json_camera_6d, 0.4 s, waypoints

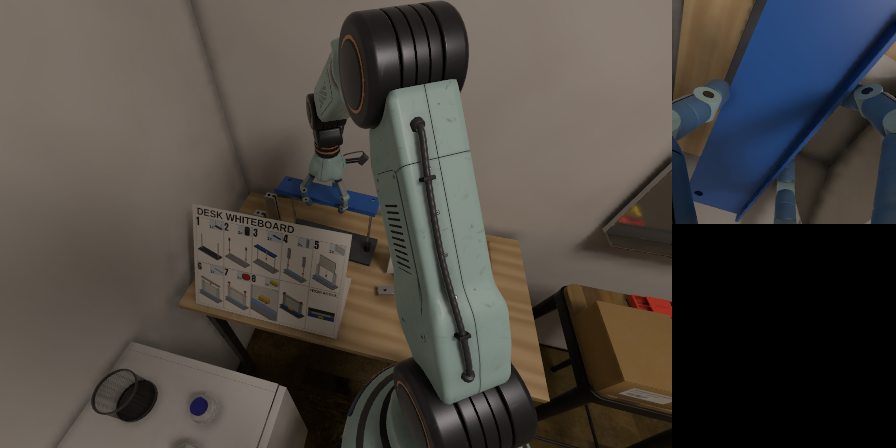R -20 -72 811, 0 66 75, -33 71 -62, 90, tips 0 -55 148, 44 28 147, -45 28 147. Base. Camera 805, 0 -66 -75
{"arm": {"position": [-0.020, -0.072, 0.811], "rotation": [0.945, 0.245, -0.217, -0.328, 0.709, -0.625], "gripper": 0.090, "thumb": [0.000, -0.055, 0.148], "index": [0.044, 0.028, 0.147], "middle": [-0.045, 0.028, 0.147]}, "base": [0.000, 0.000, 0.000]}

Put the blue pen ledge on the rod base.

{"arm": {"position": [-0.020, -0.068, 0.815], "rotation": [0.944, 0.246, -0.218, -0.329, 0.709, -0.624], "gripper": 0.076, "thumb": [0.000, -0.038, 0.147], "index": [0.038, 0.018, 0.147], "middle": [-0.038, 0.018, 0.147]}, "base": [0.000, 0.000, 0.000]}
